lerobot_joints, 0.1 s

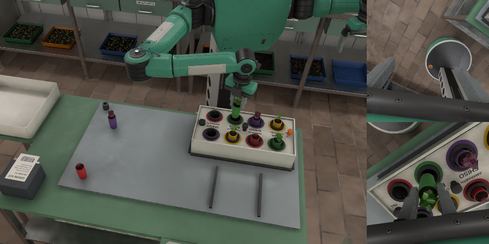R joints 88 40 -84 121 -89 95 -58, 472 -134 172, 0 -1 -100, 67 75 -1, 32. L joints 108 71 -76 126 -66 111 -119, 398 332 338, 0 0 -100, 0 -100 0, 110. Torso joints 657. Base. Camera 1403 -512 1110, -68 12 -73, 17 99 1
{"right_j1.pos": 88.2, "right_j2.pos": 40.3, "right_j3.pos": -83.7, "right_j4.pos": 120.9, "right_j5.pos": -88.8, "right_j6.pos": 95.5, "right_j7.pos": -57.8, "right_grip.pos": 29, "left_j1.pos": 108.2, "left_j2.pos": 70.8, "left_j3.pos": -75.9, "left_j4.pos": 126.3, "left_j5.pos": -65.5, "left_j6.pos": 110.8, "left_j7.pos": -119.1, "left_grip.pos": 100, "t1.pos": 656.8, "forward.pos": 0.0, "left.pos": 0.0, "turn_left.pos": 0.0}

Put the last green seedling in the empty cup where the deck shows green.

{"right_j1.pos": 87.6, "right_j2.pos": 40.2, "right_j3.pos": -84.1, "right_j4.pos": 120.6, "right_j5.pos": -89.5, "right_j6.pos": 95.1, "right_j7.pos": -58.0, "right_grip.pos": 26, "left_j1.pos": 108.2, "left_j2.pos": 70.8, "left_j3.pos": -75.9, "left_j4.pos": 126.3, "left_j5.pos": -65.5, "left_j6.pos": 110.8, "left_j7.pos": -119.1, "left_grip.pos": 100, "t1.pos": 656.8, "forward.pos": -0.1, "left.pos": 0.0, "turn_left.pos": 0.0}
